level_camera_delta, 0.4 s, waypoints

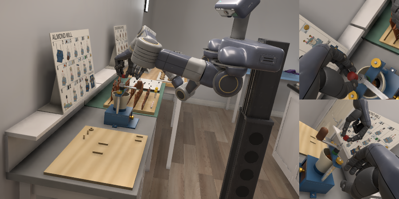R -30 333 1507, -27 85 -45, -39 -53 -75, 20, tips 15 30 124, 21 64 125, 4 64 125, -12 65 122, -28 67 109. L -90 299 1346, 1 100 -1, 85 -1 -52, 11, tips 16 -32 124, 23 -59 126, 7 -58 124, -10 -43 56, -22 -42 51. Base. Camera 549, 4 29 96, 99 -13 0

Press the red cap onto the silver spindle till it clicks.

R500500499500500500501t500500500i500500499m500501499r500500500l500501500 L499506504501501502489t502481494i498515494m500507497r500500500l501501501 B500500499
